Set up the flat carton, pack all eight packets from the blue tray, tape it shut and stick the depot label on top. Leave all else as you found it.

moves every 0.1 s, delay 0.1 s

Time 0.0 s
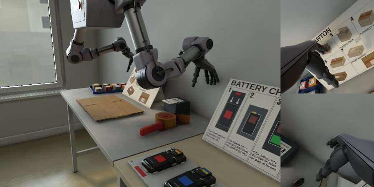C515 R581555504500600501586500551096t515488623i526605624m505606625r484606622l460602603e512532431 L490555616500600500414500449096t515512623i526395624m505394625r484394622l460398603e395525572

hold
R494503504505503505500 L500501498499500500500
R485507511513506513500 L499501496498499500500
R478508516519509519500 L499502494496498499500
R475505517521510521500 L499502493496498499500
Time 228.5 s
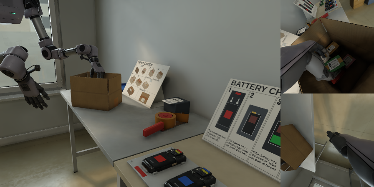C515 R376560498501514599509599486029t556604574i530643597m505654602r480644597l456622585e300521494 L423573583479598501423483561062t515491624i524415625m505415625r489460566l473462560e337524616

L500523500
L499515500
L500506500
hold
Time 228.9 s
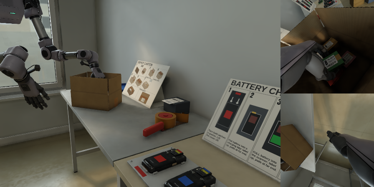C515 R376560498501514599509599486029t556604574i530643597m505654602r480644597l456622585e300521494 L423581583479598501423483561062t515491624i524415625m505415625r489460566l473462560e337524615

hold
Lt500498500i500501500m500502500
Lt500495500i500505500m500505500
hold
Lt500495500i500505500m500505500
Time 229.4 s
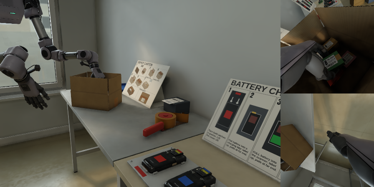C515 R376560498501514599509599486029t556604574i530643597m505654602r480644597l456622585e300521494 L423581583479598501423483561056t515489624i524418626m505418625r489460566l473462560e337524615

Lt500496500i500505500m500505500
Lt500496500i500505500m500505500
Lt500496500i500505500m500505500
Lt500496500i500505500m500505500
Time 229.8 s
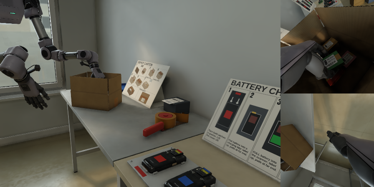C515 R376560498501514599509599486029t556604574i530643597m505654602r480644597l456622585e300521494 L423581583479598501423483561046t515484624i523424626m505424625r489460566l473462560e337524615

Lt500501500i500502500m500501500
Lt500494499i500503499m500502499l500500499
Lt501486498i500505499m500505498r500500497l500500497
Lt501481497i499508499m500507498
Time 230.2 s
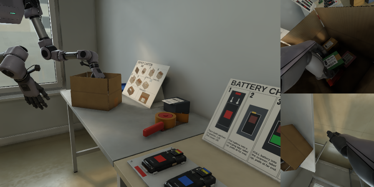C515 R376560498501514599509599486029t556604574i530643597m505654602r480644597l456622585e300521494 L423581583479598501423483561044t515484624i523425625m505425625r489460566l473462559e337524615

L500498499m500508498r500500497
L498492497500498500500t501482497i499510498m500509498r500500497l500500498
L496487494500495500500t502483497l500500498
L492489488500490500500r500500497l500500498
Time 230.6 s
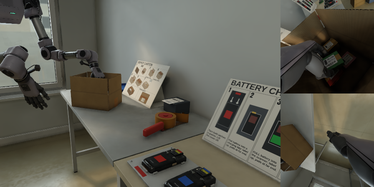C515 R376560499501514599509599486029t556604574i530643597m505654602r480644597l456622585e300521494 L422579583479598501422483560041t514482624i523426625m505426625r489460562l473462556e336524615

L488495482500486500500r500500497l500500498
L486499479500485500500
L486501479500485501500r500499497l500499498
L489506483500487500500
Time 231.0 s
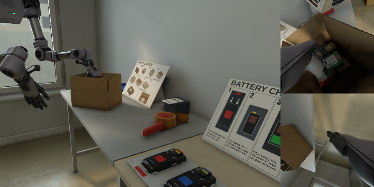C515 R376560498501514599509599486029t556604574i530643597m505654602r480644597l456622585e300521494 L418577576479598497412483544041t515482624i523426625m505426625r489460558l473462554e329526608

L492514488500491500500
L495520494r500499499l500499498
L499521498500498500500
L501521500
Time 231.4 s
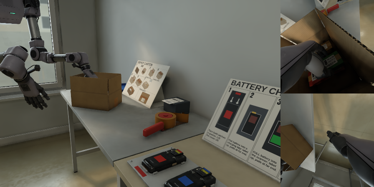C515 R376560498501514599509599486029t556604574i530643597m505654602r480644597l456622585e300521494 L415583571479598494408483534041t515482624i523426625m505426625r488458556l473461552e324526601

L500520501
L500513500
hold
hold
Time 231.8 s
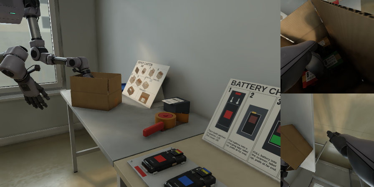C515 R376560499501514599509599486029t556604574i530643597m505654602r480644597l456622585e300521494 L415590571480598494407483533041t515482624i523426625m505426625r488458556l472461551e325526602

hold
Lt501487498i500507499m500507499r500499500l500499500
Lt500495500i500502500m500502500
L500500500t500501500i500499500m500499500r500501500l500501500
Lr500501500l500501500
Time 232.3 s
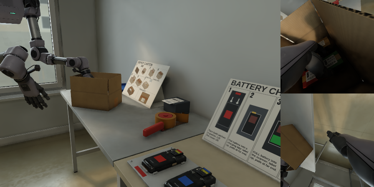C515 R376560498501514599509599486029t556604574i530643597m505654602r480644597l456622585e300521494 L415590571480598494407483533042t515483624i523426625m505426626r488457556l472460551e325526601

Li500499500
Lt500501500i500499500m500499500
Lt500503500i500497500m500497500
Lt500507500i501493500m500492500r500501503l500501502
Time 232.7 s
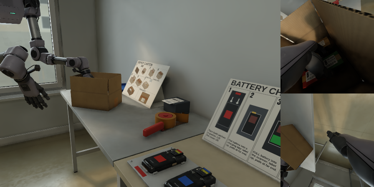C515 R376560498501514599509599486029t556604574i530643597m505654602r480644597l456622585e300521494 L415590571480598494407483533046t515485624i523424626m505424626r488458556l472461551e325526601

Li501492500m500492500r500501505l500501505
Lt500504500r500500507l500501506
Lr500501506l500501505
Lr500501505l500500504
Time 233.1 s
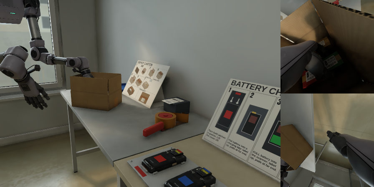C515 R376560498501514599509599486029t556604574i530643597m505654602r480644597l456622585e300521494 L415590571480598494407483533060t515491624i524416626m505416626r489459561l473462555e325526601

L501497501
L504478502500500498500
L506457502499500496500t501499500
L507444501498500493500
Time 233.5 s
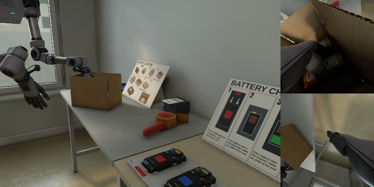C515 R376560498501514599509599486029t556604574i530643597m505654602r480644597l456622585e300521494 L415587572480598494407483533061t514491624i524416626m505416626r489460566l473462559e325526602

L505443501498500490500
L503443501498499486500
L502443502497499484500
L500443504496498483500
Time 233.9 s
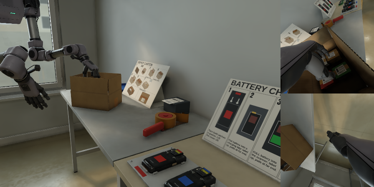C515 R376560498501514599509599486029t556604574i530643597m505654602r480644597l456622585e300521494 L418564572495600492406498533060t515491624i524416625m505415626r489460566l473462559e320526601

L499447506497498484500
L498467505498499490500
L499487502
L500499500
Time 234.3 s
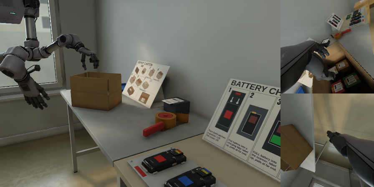C515 R376560498501514599509599486029t556604574i530643597m505654602r480644597l456622585e300521494 L419544574516598488407519530060t515491624i524416625m505415626r489460566l473462559e314526600

hold
hold
Lt516494501i501490499m500496501r500500502
Lt543470494i503472494m500484501r500501515l500501506
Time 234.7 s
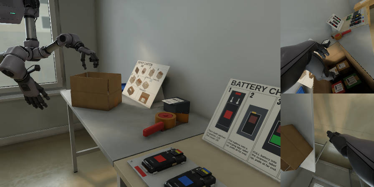C515 R376560498501514599509599486029t556604574i530643597m505654602r480644597l456622585e300521494 L419543574516598488407519531060t515491624i524416625m505415626r489460566l473462559e314526600

Lt554445477i505455483m500460496r499475547l499493528
Lt537428460i505454475m500446484r494424548l492457544
Lt499431456i503472482m500454481r492402520l484421524
Lt485456470i501488490m500474484r492417485l485428502
